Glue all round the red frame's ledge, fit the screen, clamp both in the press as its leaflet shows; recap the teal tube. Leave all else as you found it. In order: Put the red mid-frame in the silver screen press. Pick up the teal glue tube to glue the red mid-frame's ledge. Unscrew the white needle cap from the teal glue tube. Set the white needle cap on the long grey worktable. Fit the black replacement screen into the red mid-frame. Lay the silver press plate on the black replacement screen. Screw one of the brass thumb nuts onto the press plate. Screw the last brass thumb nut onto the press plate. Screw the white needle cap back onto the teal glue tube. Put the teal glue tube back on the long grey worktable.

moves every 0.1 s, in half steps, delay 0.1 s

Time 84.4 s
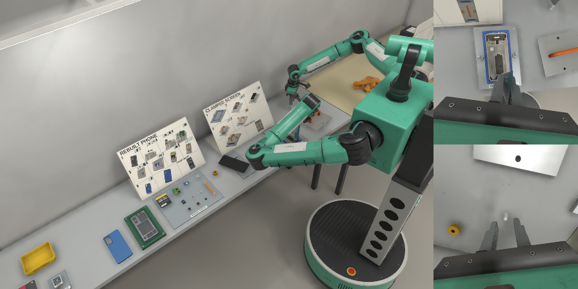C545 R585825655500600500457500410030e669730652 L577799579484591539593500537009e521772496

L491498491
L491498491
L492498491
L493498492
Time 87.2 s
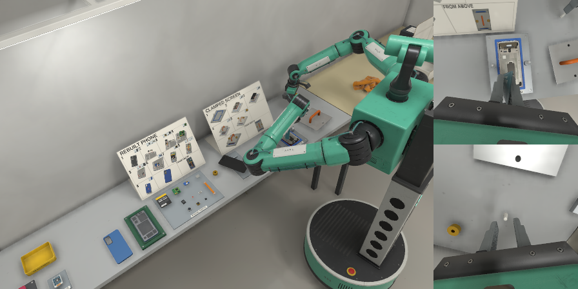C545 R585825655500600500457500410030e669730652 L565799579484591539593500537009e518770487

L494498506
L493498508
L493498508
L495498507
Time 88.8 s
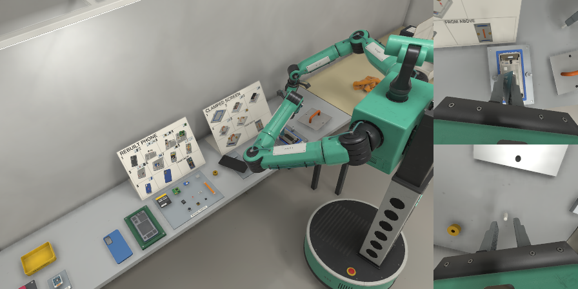C545 R585825655500600500457500410030e669730652 L559799587484591539593500537009e518768490

L493498508
L495498507
L495498507
L495498507
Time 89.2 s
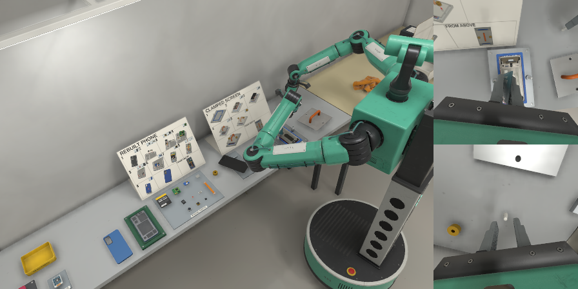C545 R585825655500600500457500410030e669730652 L557799589484591539593500537009e518768491

L495498507
L494496506
L494496506
L495498507
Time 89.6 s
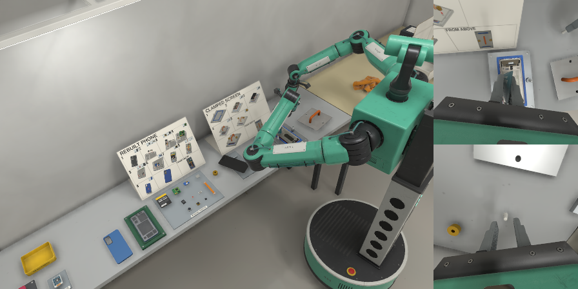C545 R585826655500600500457500410030e669730652 L556799591484591539593500537009e518768492

L495498507
L493498508
L492496507
L494496506
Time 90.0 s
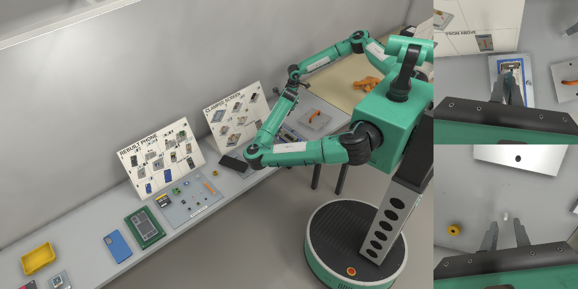C545 R585825655500600500457500410030e669730652 L554799593484591539593500537009e518767493

L495498507
L495498507
L495498507
L495498507
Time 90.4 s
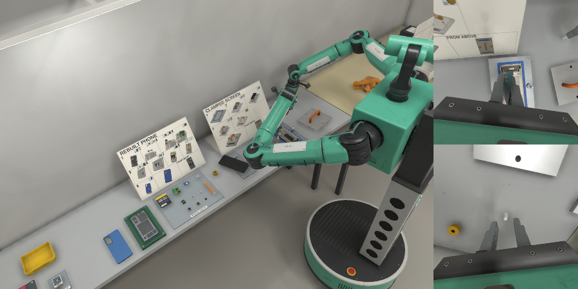C545 R585825655500600500457500410030e669730652 L553799595484591539593500537009e518767493

L493498508
L493496508
L494496506
L494498506
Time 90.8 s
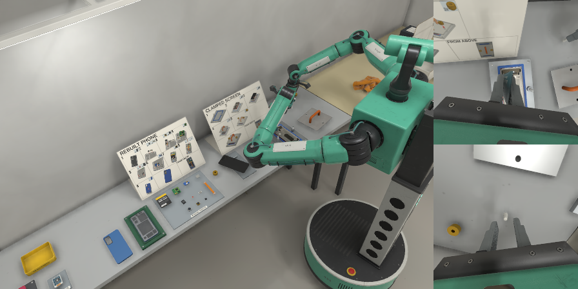C545 R585825655500600500457500410030e669730652 L551799597484591539593500537009e518766495

L495498507
L495498507
L495498507
L492498507
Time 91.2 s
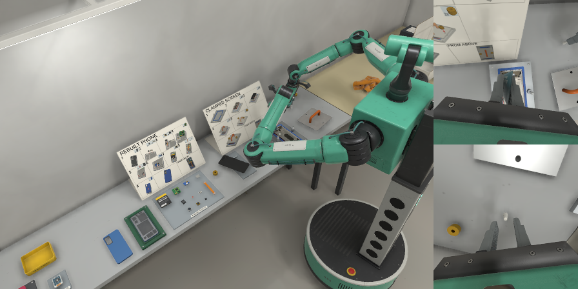C545 R585825655500600500457500410030e669730652 L550799599484591539593500537009e519766496

L492496507
L495496507
L495496507
L495498507
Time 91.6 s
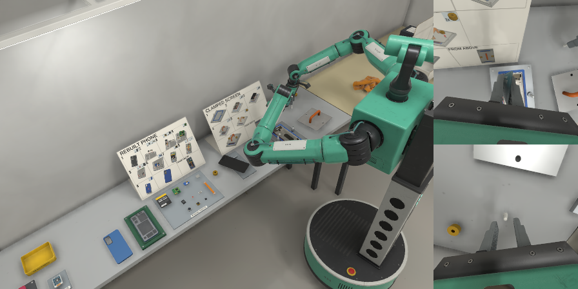C545 R585825655500600500457500410030e669730652 L548799601484591539593500537009e519766497

L495498507
L497498506
L497496506
L498496505
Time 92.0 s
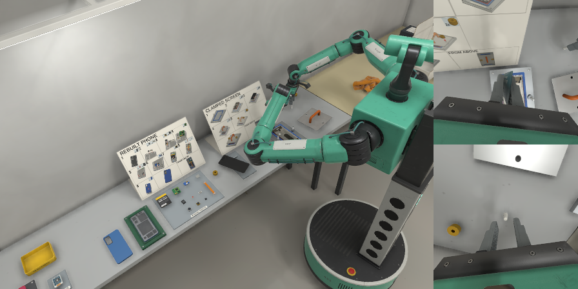C545 R585825655500600500457500410030e669730652 L547799603484591539593500537009e519765498

L501498506
L504498507e506512506
L506498506e506512506
L509498504e505504509
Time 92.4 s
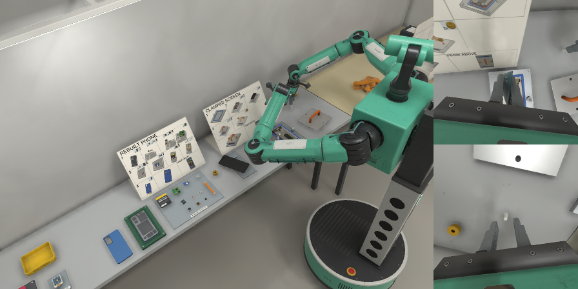C545 R585825655500600500457500410030e669730652 L547799605484591539593500537009e520766499

L509498504
L510496506
L510496506
L510498506
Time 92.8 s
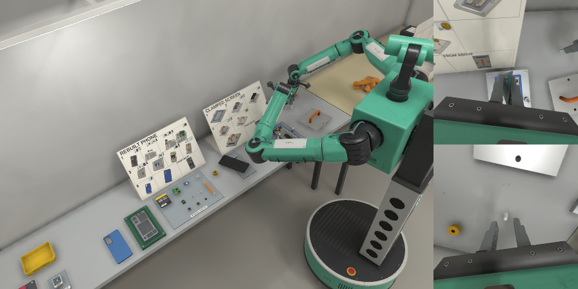C545 R585825655500600500457500410030e669730652 L549799607484591539593500537009e521766501

L509498504
L511496503
L512496505
L512498505
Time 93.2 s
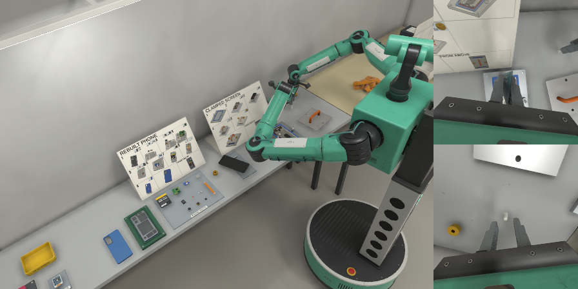C545 R585826655500600500457500410030e669730652 L551799608484591539593500537009e522766503

L509498504
L509498504
L509498504
L512498505
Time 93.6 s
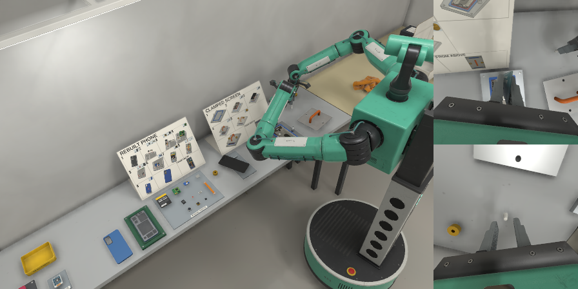C545 R585826655500600500457500410030e669730652 L553799610484591539593500537009e522766505

L512496505
L510496506
L509498504
L509498504
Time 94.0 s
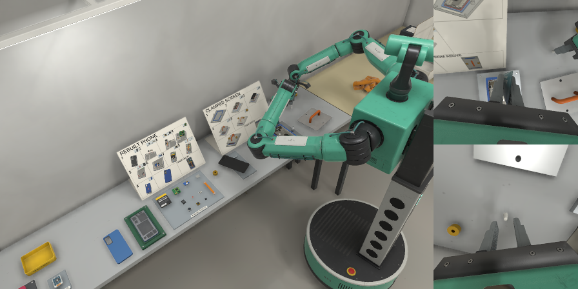C545 R585825655500600500457500410030e669730652 L555799611484591539593500537009e523766508

L509498504
L509498504
L512498505
L512496505
